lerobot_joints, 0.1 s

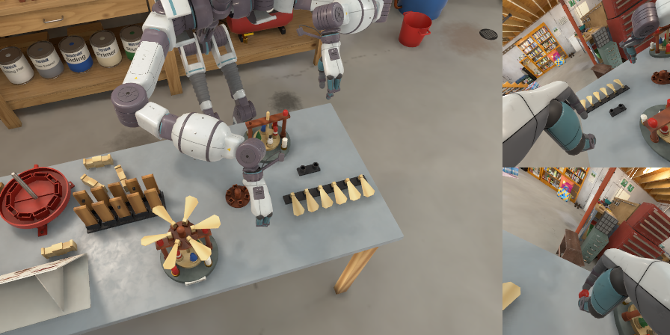R joints 124 37 -92 82 53 -71 69, 960 -201 102, 6 -1 -100, 95 -29 6, 5, tips 21 38 153, 24 72 155, 9 54 83. L joints 118 59 -59 127 69 -90 56, 658 197 274, 5 -2 -100, -99 13 -5, 22, tips 21 -28 153, 22 -87 155, 9 -54 93. Torso joints 325. Base. Camera 1475 -479 1299, -50 23 -83, 42 91 0
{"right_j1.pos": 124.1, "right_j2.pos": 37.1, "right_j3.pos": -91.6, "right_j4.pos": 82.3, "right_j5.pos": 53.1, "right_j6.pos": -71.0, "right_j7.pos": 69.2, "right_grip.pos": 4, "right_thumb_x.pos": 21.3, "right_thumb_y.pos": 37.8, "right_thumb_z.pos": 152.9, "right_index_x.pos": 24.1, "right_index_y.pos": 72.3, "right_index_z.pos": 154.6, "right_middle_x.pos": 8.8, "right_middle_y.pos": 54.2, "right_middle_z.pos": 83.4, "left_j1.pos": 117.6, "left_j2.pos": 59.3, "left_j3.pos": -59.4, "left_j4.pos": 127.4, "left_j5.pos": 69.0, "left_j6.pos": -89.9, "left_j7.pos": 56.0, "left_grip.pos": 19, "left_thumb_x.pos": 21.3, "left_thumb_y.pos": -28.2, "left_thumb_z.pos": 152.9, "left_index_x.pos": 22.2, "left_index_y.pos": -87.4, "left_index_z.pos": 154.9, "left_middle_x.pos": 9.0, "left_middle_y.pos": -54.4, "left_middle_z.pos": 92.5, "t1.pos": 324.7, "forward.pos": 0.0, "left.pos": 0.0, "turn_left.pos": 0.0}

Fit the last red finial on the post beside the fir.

{"right_j1.pos": 126.3, "right_j2.pos": 40.2, "right_j3.pos": -91.2, "right_j4.pos": 92.5, "right_j5.pos": 54.2, "right_j6.pos": -77.2, "right_j7.pos": 74.2, "right_grip.pos": 0, "right_thumb_x.pos": 22.3, "right_thumb_y.pos": 47.0, "right_thumb_z.pos": 150.8, "right_index_x.pos": 25.2, "right_index_y.pos": 63.9, "right_index_z.pos": 151.6, "right_middle_x.pos": 8.8, "right_middle_y.pos": 54.1, "right_middle_z.pos": 80.4, "left_j1.pos": 117.9, "left_j2.pos": 59.2, "left_j3.pos": -59.3, "left_j4.pos": 127.4, "left_j5.pos": 69.1, "left_j6.pos": -90.2, "left_j7.pos": 56.0, "left_grip.pos": 19, "left_thumb_x.pos": 21.3, "left_thumb_y.pos": -28.2, "left_thumb_z.pos": 153.0, "left_index_x.pos": 22.3, "left_index_y.pos": -87.6, "left_index_z.pos": 154.3, "left_middle_x.pos": 8.9, "left_middle_y.pos": -54.4, "left_middle_z.pos": 92.2, "t1.pos": 322.7, "forward.pos": 0.0, "left.pos": 0.0, "turn_left.pos": 0.0}
